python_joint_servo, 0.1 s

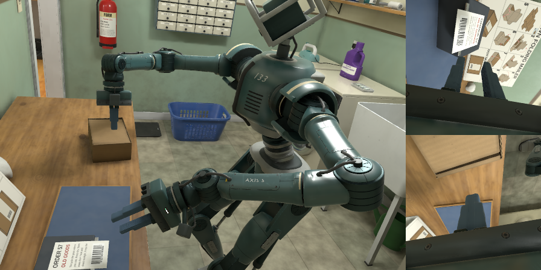R joints 82 30 -76 79 91 -88 -43, 541 -108 955, 0 24 -97, -100 -2 0, 0. L joints 91 78 -112 114 15 -30 -10, 554 353 947, 88 -9 -47, 47 -5 88, 29. Torso joints 376. Base. Camera 609 908 1463, -32 -83 -45, -95 29 14
right.servo_j([1.431, 0.519, -1.331, 1.379, 1.584, -1.532, -0.743])
right.gripper.move(0.000)
left.servo_j([1.585, 1.356, -1.947, 1.986, 0.255, -0.532, -0.182])
left.gripper.move(0.029)
torso.move(0.376)
base.move(0.000, 0.000, 0.000)

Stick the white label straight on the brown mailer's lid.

right.servo_j([1.430, 0.519, -1.331, 1.378, 1.585, -1.531, -0.745])
left.servo_j([1.585, 1.354, -1.947, 1.986, 0.256, -0.533, -0.181])
base.move(-0.008, 0.025, -0.007)
